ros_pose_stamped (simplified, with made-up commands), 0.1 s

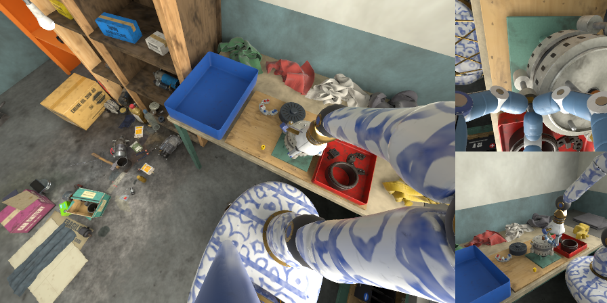R 350 72 138, 21 0 -98, 84 -50 18, 6, tips 0 -13 133, 9 5 133, -7 6 131. Base. Camera -8 179 711, 35 19 -91, 48 -88 0
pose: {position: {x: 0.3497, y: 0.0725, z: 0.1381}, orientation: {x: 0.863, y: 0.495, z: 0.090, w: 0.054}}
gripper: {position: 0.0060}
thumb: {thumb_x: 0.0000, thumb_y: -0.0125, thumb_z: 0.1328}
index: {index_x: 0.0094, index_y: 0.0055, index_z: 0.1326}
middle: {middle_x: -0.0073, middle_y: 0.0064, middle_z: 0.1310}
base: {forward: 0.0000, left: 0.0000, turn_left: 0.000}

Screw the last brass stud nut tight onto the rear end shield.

pose: {position: {x: 0.3487, y: 0.0721, z: 0.1367}, orientation: {x: 0.964, y: 0.245, z: 0.100, w: 0.025}}
gripper: {position: 0.0000}
thumb: {thumb_x: 0.0000, thumb_y: -0.0055, thumb_z: 0.1286}
index: {index_x: 0.0015, index_y: 0.0007, index_z: 0.1265}
middle: {middle_x: -0.0022, middle_y: -0.0006, middle_z: 0.1270}
base: {forward: 0.0000, left: 0.0001, turn_left: 0.000}
